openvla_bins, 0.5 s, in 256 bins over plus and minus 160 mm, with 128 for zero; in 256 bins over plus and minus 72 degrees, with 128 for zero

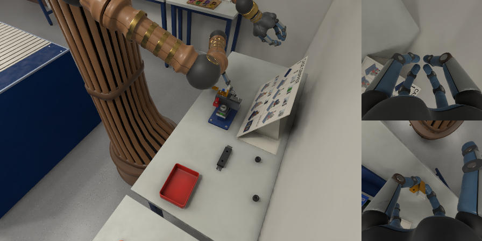R 175 -205 1203, 0 63 78, 50 -68 55, 14, tips 0 -17 178, 125 0 173, 0 17 178, -125 0 173. L 532 -438 1135, 79 44 42, 32 -89 34, 19, tips 0 19 179, 20 0 179, 0 -19 179, -19 0 179. Base. Camera 845, 0 -63 -78

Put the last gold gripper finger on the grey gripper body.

141 103 47 127 130 128 0 128 128 128 125 128 129 128 128 128 126 128 127 128 128 128 128 128 128 25 128 128 128 128 128 128 128 128 128 128 128 128 128 128 128
